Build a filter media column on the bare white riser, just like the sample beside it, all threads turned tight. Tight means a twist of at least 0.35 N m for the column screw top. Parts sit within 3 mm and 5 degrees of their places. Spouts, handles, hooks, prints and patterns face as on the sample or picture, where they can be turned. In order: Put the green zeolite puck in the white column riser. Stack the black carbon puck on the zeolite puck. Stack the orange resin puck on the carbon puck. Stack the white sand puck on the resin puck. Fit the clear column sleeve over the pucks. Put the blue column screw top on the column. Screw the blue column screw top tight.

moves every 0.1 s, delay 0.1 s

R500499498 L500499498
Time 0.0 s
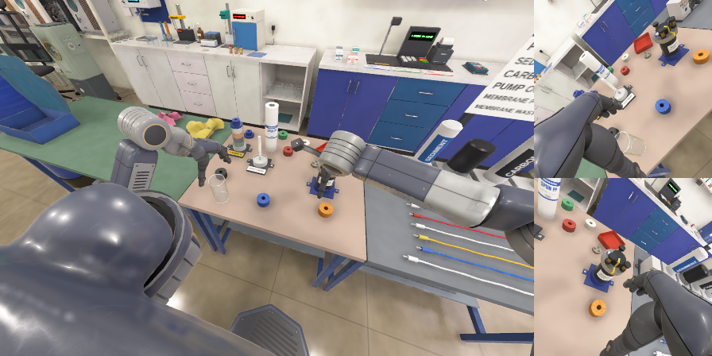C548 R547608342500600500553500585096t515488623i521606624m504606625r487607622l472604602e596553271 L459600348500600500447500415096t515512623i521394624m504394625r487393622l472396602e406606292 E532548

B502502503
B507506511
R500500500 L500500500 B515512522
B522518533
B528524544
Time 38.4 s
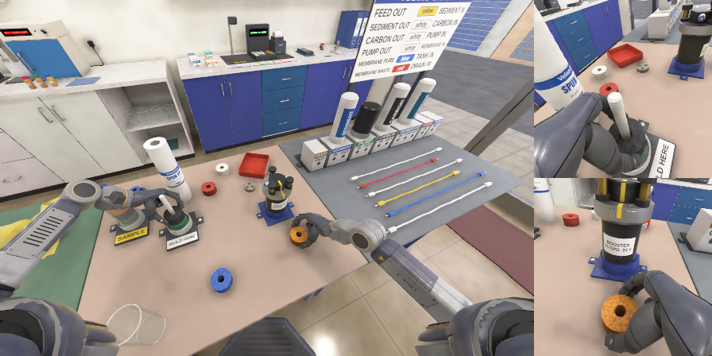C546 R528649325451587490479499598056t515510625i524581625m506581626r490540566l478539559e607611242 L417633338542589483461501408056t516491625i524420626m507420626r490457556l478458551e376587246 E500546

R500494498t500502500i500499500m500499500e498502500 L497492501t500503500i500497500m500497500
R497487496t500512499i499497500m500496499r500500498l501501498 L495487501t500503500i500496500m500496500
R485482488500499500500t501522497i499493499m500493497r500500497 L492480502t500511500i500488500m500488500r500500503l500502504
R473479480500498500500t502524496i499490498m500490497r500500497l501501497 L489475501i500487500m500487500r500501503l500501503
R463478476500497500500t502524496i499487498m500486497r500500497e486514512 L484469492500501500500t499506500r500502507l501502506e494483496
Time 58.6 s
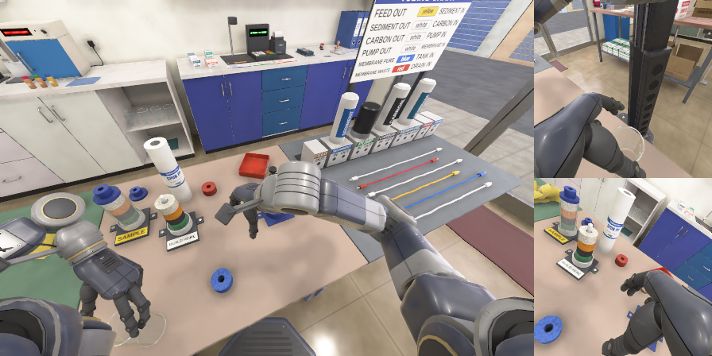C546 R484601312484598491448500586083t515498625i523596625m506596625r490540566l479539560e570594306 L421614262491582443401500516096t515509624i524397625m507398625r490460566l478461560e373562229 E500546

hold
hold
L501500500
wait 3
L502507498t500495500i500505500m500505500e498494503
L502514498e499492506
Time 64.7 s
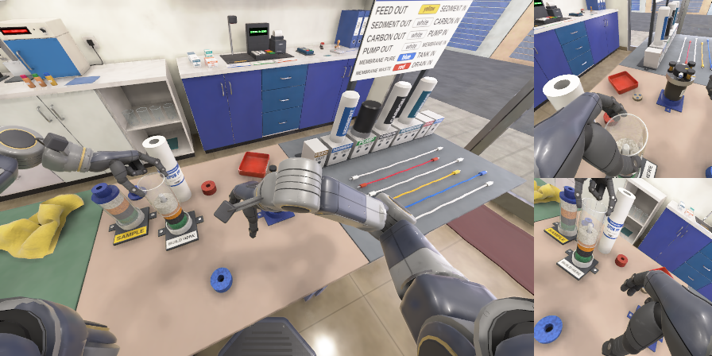C546 R484599311484598491448500586083t515498625i523596625m506596625r490540566l479539560e570593307 L417596337552583479461501408064t516492624i524414626m507413625r490457556l478458551e372561248 E500546

L501533499e501516500
L501531499
L500525499
L501517499
L501512499
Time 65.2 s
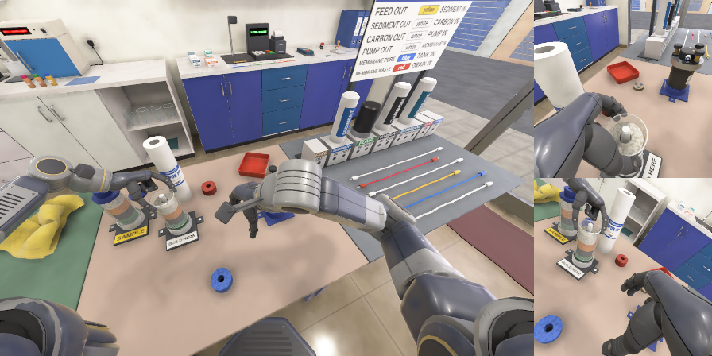C546 R484600311484598491448500586083t515498625i523596625m506596625r490540566l479539560e570594306 L417614337552583479461501408064t516492624i524414626m507413625r490457556l478458551e372572247 E500546

L501508499
L501505499
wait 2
Lt499487499i499506500m500507499
L500498499t500496500i500502500m500502500
L500497499t500501500i500499500m500499500
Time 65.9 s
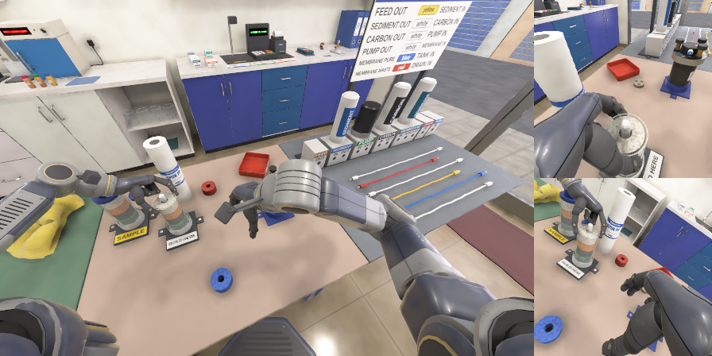C546 R484600312484598491448499586083t515498625i523596625m506596625r490540566l479539560e570594307 L417617337552583479461501408065t516493624i524413626m507413625r490457556l478458551e373574247 E500546

L500496500t500502500i500498500m500498500
L497492501t500503500i500497500m500497500
L494487501t500504500i500496500m500496500e499490503
L490482503t500509500i500491500m500492500r500502503l500502504
L486477504499498501500i500493500r500503504l500501503
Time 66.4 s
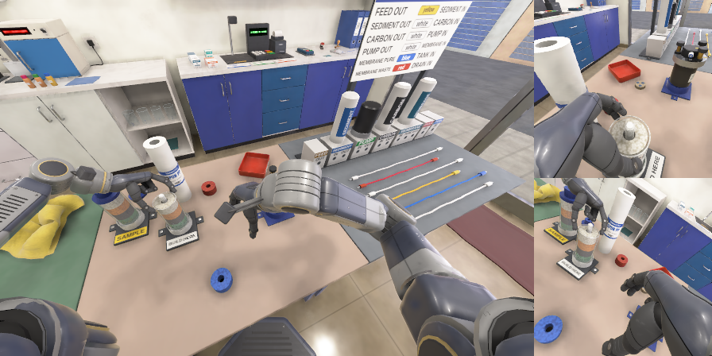C546 R484600312484598491448500586083t515498625i523596625m506596625r490540566l479539560e570594306 L414613338552583479461501408074t516498624i524409626m507408625r490457556l478458551e372570248 E500546

L480473503499493503500t499504500r500500505l501502506
L475472501498488505500r500501503l501501504
L472474501497485506500r500500502l500500503e498474490
L473477502497483506500r500500502l500500502e500471489
L474481503497483506500r500500502e501473492
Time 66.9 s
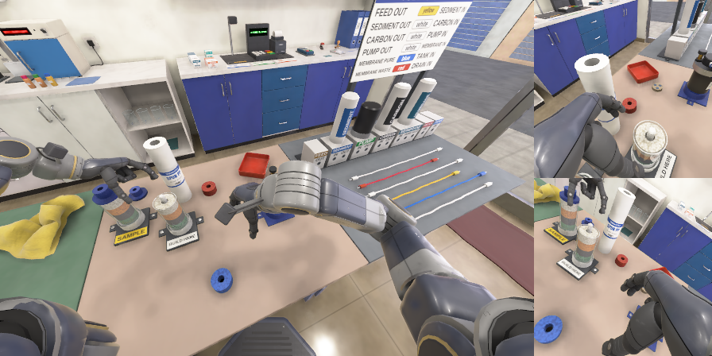C546 R484601312484598491448499586083t515498625i523596625m506596625r490540566l479539560e570595306 L401599340549586486480495402086t515504624i524403626m507403625r490459562l478461557e372558244 E500546

L476484504497483506500r500500502e502475494
L476486506498483507500r500500502l501500501
L478489507497483507500r500500502
L479492508497483507500
L480494509497483507500
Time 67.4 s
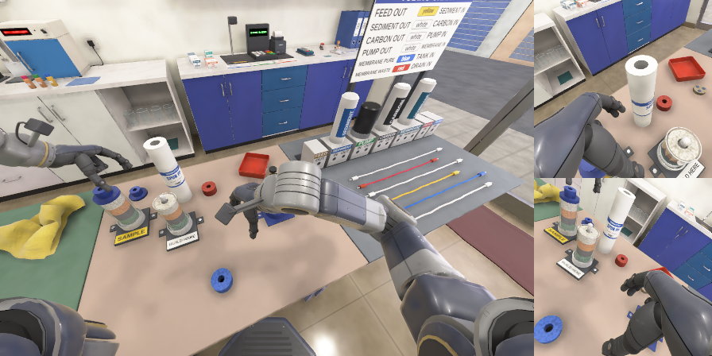C546 R484601312484598491448500586083t515498625i523596625m506596625r490540566l479539560e571594306 L387592345541591496514489402086t515504624i524403626m507403625r490459565l479461559e373545243 E500546

L480496509497483507500e502492508
L481498510497483507500e500502511
L482500512498483507500e499506514
L482503513497482507500e500505517
L484506514497482507500e501504520
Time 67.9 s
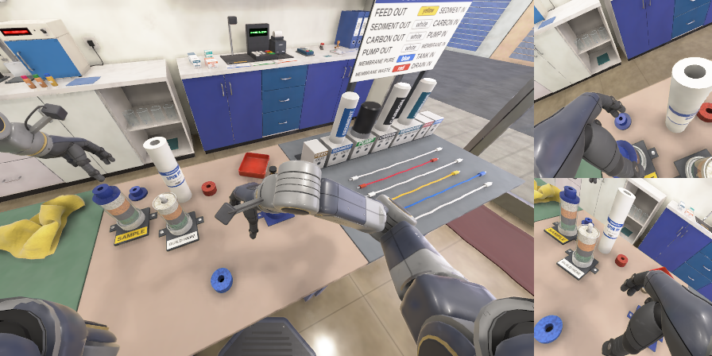C546 R484601312484598491448499586083t515498625i523596625m506596625r490540566l479539560e570594306 L376591351530595502544488411086t515504624i524403626m507403625r490459566l479461559e374544247 E500546

L485509515497483507500e503500522
L485512516497483507500e504502525
L485515516497483507500e504507527
L486520517497483507500e506507530
L487524519497483507500e510504536
